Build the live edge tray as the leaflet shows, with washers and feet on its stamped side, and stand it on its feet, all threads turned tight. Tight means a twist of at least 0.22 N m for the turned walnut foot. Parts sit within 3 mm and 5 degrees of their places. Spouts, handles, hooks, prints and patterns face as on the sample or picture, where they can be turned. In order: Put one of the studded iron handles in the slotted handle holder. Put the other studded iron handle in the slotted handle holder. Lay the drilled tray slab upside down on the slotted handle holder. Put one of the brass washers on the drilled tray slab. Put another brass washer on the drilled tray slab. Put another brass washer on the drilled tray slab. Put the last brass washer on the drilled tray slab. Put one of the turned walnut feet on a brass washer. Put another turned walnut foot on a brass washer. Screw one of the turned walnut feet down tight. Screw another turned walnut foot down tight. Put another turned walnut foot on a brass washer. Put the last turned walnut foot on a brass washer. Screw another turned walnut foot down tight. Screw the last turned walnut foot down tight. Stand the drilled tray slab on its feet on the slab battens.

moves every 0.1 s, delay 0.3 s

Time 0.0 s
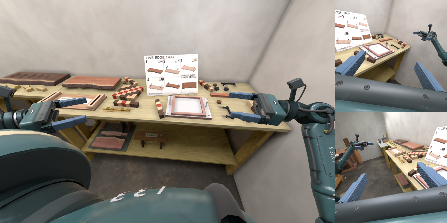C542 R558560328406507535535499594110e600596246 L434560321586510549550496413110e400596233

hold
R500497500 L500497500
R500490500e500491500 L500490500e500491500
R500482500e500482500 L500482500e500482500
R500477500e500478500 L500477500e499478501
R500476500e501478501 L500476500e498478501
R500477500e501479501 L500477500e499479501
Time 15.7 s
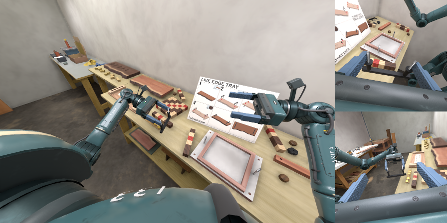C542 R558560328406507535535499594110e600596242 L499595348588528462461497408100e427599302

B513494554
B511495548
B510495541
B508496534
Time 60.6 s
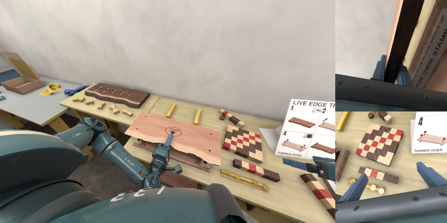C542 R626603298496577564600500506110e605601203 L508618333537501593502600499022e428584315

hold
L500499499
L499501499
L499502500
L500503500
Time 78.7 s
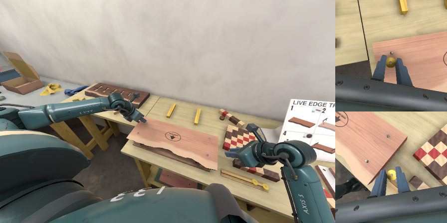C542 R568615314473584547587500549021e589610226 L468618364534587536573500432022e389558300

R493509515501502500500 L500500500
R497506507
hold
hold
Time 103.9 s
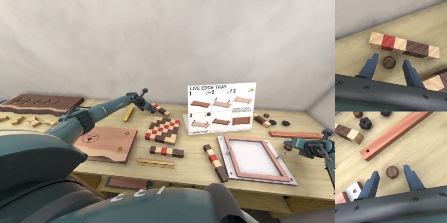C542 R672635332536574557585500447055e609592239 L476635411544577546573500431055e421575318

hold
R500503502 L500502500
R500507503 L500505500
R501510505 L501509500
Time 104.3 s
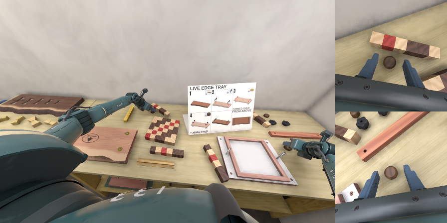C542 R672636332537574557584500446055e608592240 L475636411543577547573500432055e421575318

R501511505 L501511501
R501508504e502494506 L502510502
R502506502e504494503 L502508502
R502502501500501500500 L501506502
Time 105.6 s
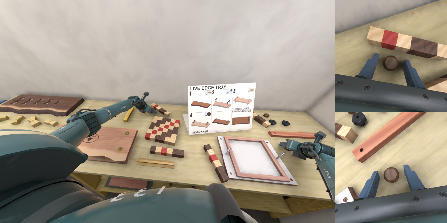C542 R673642335537574557584500445055e609589244 L476642412543577547573500432054e426578319

hold
hold
R500500500500500500495 L500500500500500500495
hold
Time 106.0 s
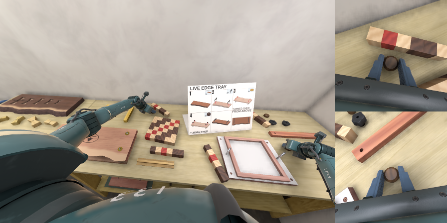C542 R673642335537574557584500445032e608589244 L476642412543577547573500432032e426578319

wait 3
R500495500 L500495500
R499489500 L500489500
R498481500500498500500 L500480499
R495473500499496501500 L500472497
R487465499498493501500 L501465491500501500500
R477463498498489501500 L503460483
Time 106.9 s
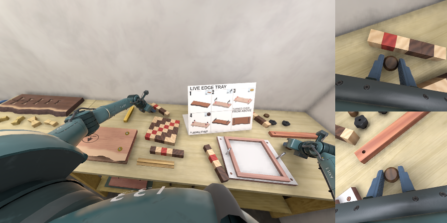C542 R673638334537574557584500446032e609589243 L476639411543577547573500432032e425577319

R464466497498486501500 L504459472
R453469496498484501500 L505462462499501499500
R446475495498484501500 L506469454
R442480495498485501500e498507486 L506475448499502500500
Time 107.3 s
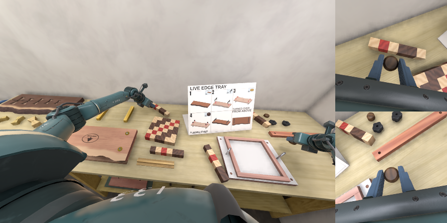C542 R665623334529575559590499457032e613589237 L477622406543577547573501431032e415570317

R439484495499486501500e496509489 L507480444
R438485495500486502500e496508491 L507484444499501499500
R438487494500487502500e495507493 L506490449499502499500
R438489494500487501500e494507496 L506494457
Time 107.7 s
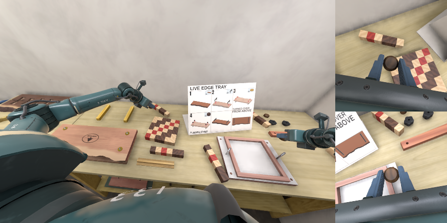C542 R641613332514577562598499479032e614591229 L479609385544577546572501430032e401563310

R437491495500487501500 L505498469
R438491495501486501500 L503501481
R437493494502485501500 L501501491
R438495494502483501500
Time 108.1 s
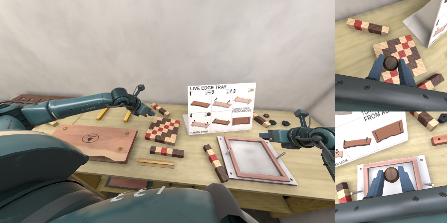C542 R614607329501578563600500499032e612594226 L481605364545577545571500429032e392557303

R446497495502483501500 L500500500500501500500
R457499496503484501500e492506503
R470501497503487501500e494505501
R482501498502490501500e497503500
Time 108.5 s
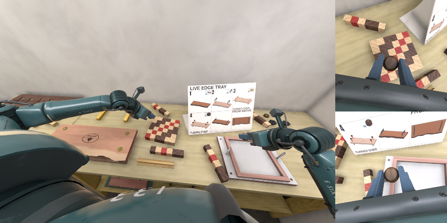C542 R586605327485576563597500522032e608597226 L481605361545577545570500429032e390556301

R492501499
hold
hold
R500500500
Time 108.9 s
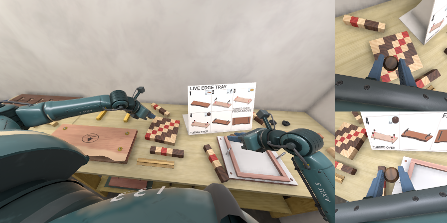C542 R575605325473574562592500539032e606599227 L481605361545577544570500428032e390556301

hold
B499502501
B498506503
B497510505
B496514507
B495517509
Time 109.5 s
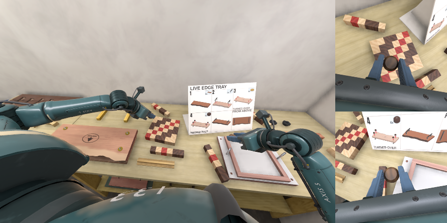C542 R574605325473574562592500539032e606599227 L481605361545577545570500429032e390556301

B494521511
B493524513
B492527514
B492529515
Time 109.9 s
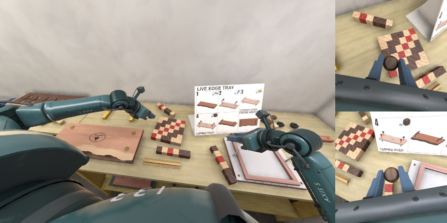C542 R574605325473574562592500539032e607599226 L481605361545577545570500428032e391556301

B491532516
B490534518
B489535519
B489536519
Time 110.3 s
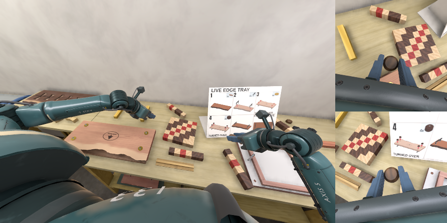C542 R575605325473574562592500539032e608599226 L481605361545577545570500428032e392556302

B489537519
B489537519
B489537520
B489537519
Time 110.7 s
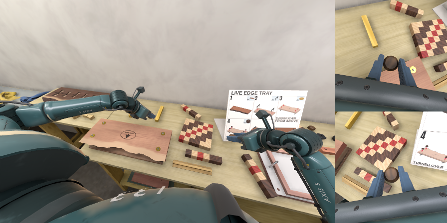C542 R575605325473574562592500539032e608599226 L481605361545577545570500428032e393556302

B489536519
B489535518
B490533517
B491530516
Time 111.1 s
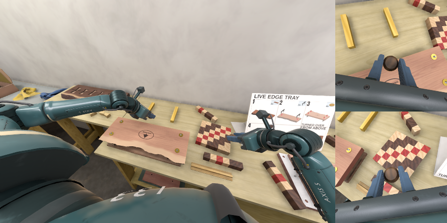C542 R575605325473574562592500539032e608599226 L481605361545577544570500428032e393556302

R501500500500499500500 B492528515
B493525513
B493522511
B494519510
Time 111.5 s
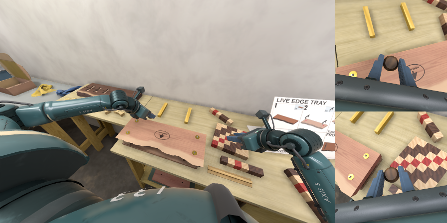C542 R575605325473574562592500539032e608599226 L482605361545577544570500428032e392556301

B496515508
R500500500 B497511506
B498507504
hold
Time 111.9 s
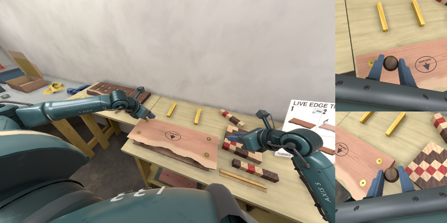C542 R575605325473574562592500540032e607599226 L482605361545577545570500428032e391556301

hold
hold
hold
hold
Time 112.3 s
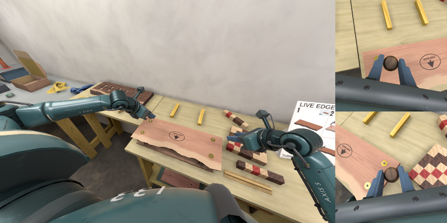C542 R575605325473574562592500540032e606599227 L482605361545577545570500428032e390556301

R496503501 L496503501
R493506503 L492506502
R488512504500499500500 L487512504500499500500
R485517505 L484516505
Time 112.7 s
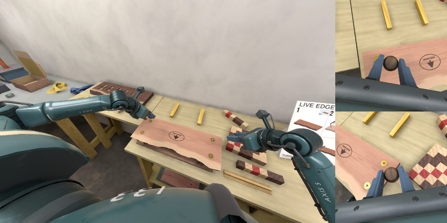C542 R574605325473574562592500540032e606599227 L481605361545577545570500428032e390556301

R484520506 L483519506500499500500
R486520505 L485520505
R490516503500499500500 L490516503500499500500
R495511502 L495510501
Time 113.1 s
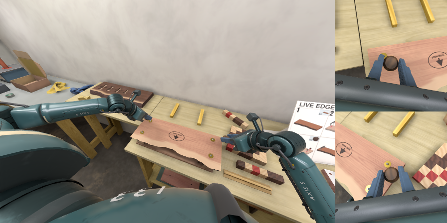C542 R569611327472574562591500541032e603601228 L475611363545577545571500429032e388555299

R498506501 L497505501
L499502500
hold
hold
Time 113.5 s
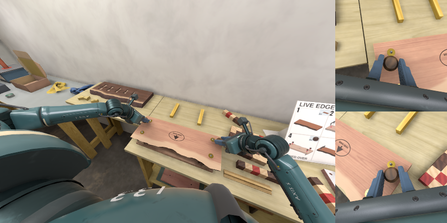C542 R565617329472574561591500542032e600604228 L472617364544577545571500430032e387555297

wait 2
R498501504 L502500502
R496502508 L505501504
R494503513 L508503507
R492504516 L509503510
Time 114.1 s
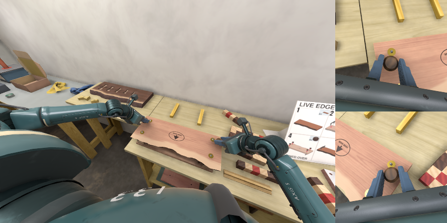C542 R565618329472574561591500541032e600604228 L472617364544577545572500430032e387555297

R493504514 L510503510
R495502510 L510503510
R498501506501500500500 L508502508
R500502502 L505502505
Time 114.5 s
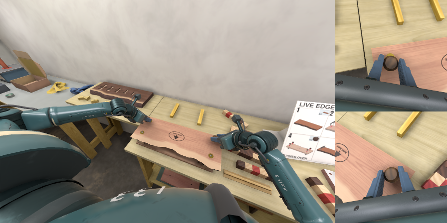C542 R562619335472574561591500542032e597604233 L475618367545577545571500430032e390558300

R500504499 L502502502
R500504499 L500502500
R500504500 L500503500
R500504500 L500504500
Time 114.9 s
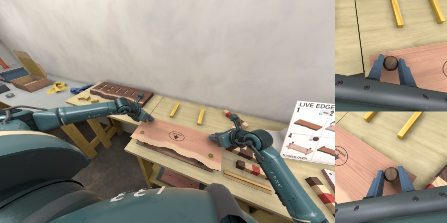C542 R561620337472573562591500542032e596604235 L478619370545577545572500430032e393562303

R500503500 L500505500
L499505500
L499506500
hold
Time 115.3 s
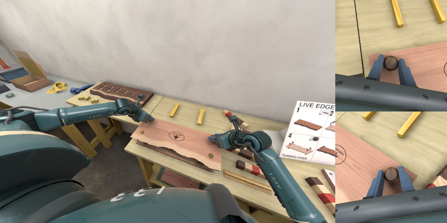C542 R561622337472573562591500542032e595605234 L478620371545577546572500430032e393562303

hold
L499502499
L498499499
hold
hold
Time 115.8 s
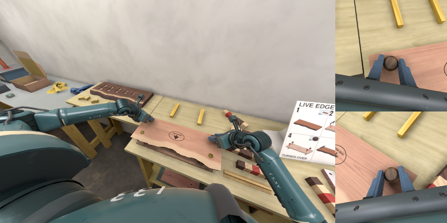C542 R561622337472573562591500542032e595605234 L478620371545576546571500430032e393563303

L500501501
L500503501
L500504500
L501504500
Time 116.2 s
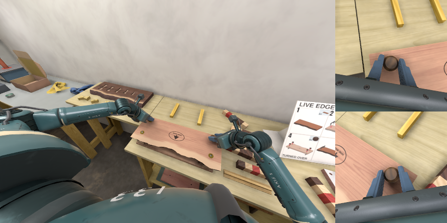C542 R561621337472573562591500542032e596605234 L478620370545577545572500430032e393562303

hold
hold
L500500500
hold
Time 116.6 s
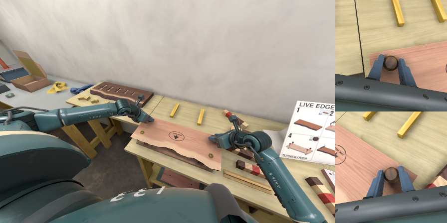C542 R561622337472573562591500542032e596605234 L478621370544577546572500430032e393563303

hold
hold
R500502500499500500520 L500500500500500500520
hold
R500500501
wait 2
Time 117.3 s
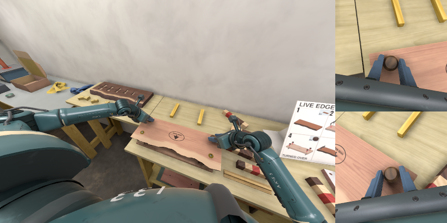C542 R561622337472574561591500542040e596605234 L478621370545577546572500430037e393563303

hold
R500500500497500498500 L500501501498500503500
R500500499488500494500 L500502500491500509500
R501501499483494488500 L500502500483493511500
R501501499484478479500 L499501500476477506500
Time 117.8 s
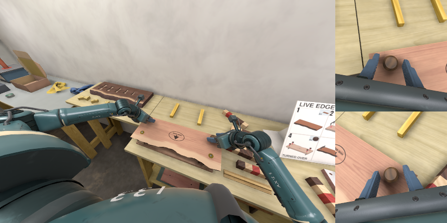C542 R561622337472574561591500542052e595605234 L478621370545577545572500430052e393563303

R501501498485463474500 L498501499473463503500
R501501497485456475500e500468540 L498501499474457505500
R501502497484455479500 L498502498477455508500
R501502498482454483500 L499502498480454510500
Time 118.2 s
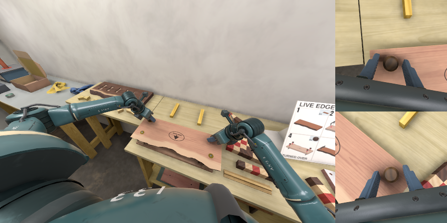C542 R561622337480589541583493555052e597597247 L477622370529590531582493443052e401565309

R502501498484453487500 L499502498484453509500
R501500499492453493500e495484516 L499501499491453505500
R500500500498453498500 L499500499498454502500
R500499500500453500500 L500500499501454500500e501502500
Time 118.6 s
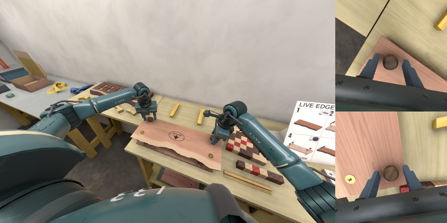C542 R562623336495600508526493596052e595583264 L477623370506600507599493510052e415568318

R500500500500454501500 L501500500501454500500
R500501500500453501500 L500500500500453500500
R501500500500453501500 L500500500500453499500
R500499500500453500500e503494501 L499500500501453500500
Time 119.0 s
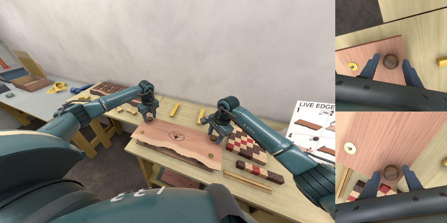C542 R562623335500600500456500590052e595577269 L477623369500600500569500573052e420570320

R499500500500461500500 L500500500501461500500
R500501500500479500500 L501501500500479500500
R501500500500494500500
L500500500
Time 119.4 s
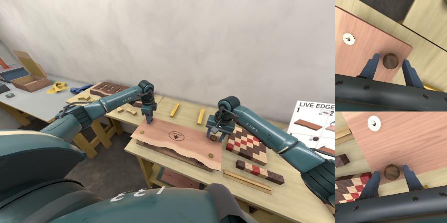C542 R562623335500600500408500539052e597573270 L476623369500600500505500600052e420572319

hold
R500500500500501500491 L499499500500500500491
R499501500 L499499499
L499499499
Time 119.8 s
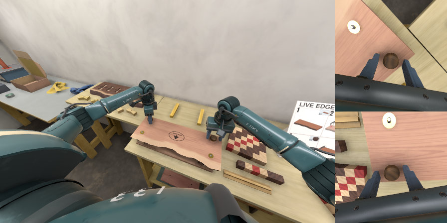C542 R562623335500600500402500521052e597573270 L477623369500600500486500599052e421573319

hold
hold
R500500500500500500485 L500500500500500500485
hold
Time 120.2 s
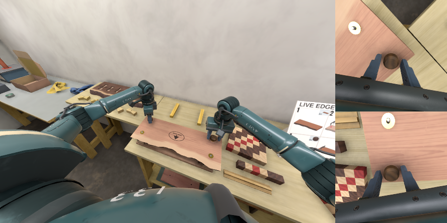C542 R562623335500600500402500521043e597573270 L476623369500600500486500599043e420573319

hold
hold
R500500500500508500500 L500500500500508500500
R500500500500528500495 L500501500500528500494
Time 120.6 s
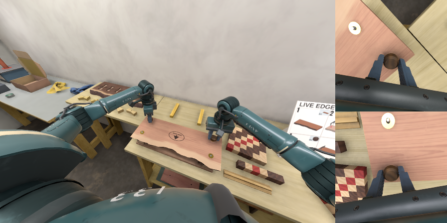C542 R562623335500600500402500521032e597573270 L476623369500600500486500599032e420573319

R500500500500545500500 L500501500500544500500
R499500500500551500500e495511497 L500501500499549500500
R499500500500552500500 L500501500499551500500
R500500500500551500500 L499501500499550500500
